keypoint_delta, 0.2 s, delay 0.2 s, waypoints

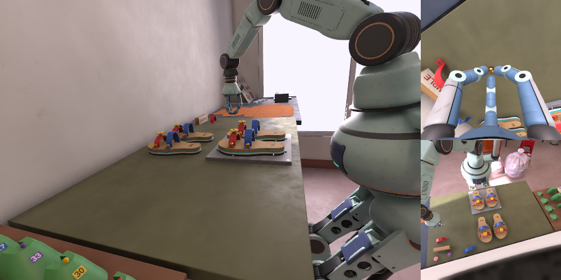R 98 195 1112, 0 100 1, 26 1 -97, 10, tips 0 -14 147, 12 8 146, -9 5 145. Base. Camera 254, -2 29 96, 100 8 0

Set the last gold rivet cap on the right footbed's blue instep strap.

R510470381498500493502500503t500502499i499498500m499500501 B500500500
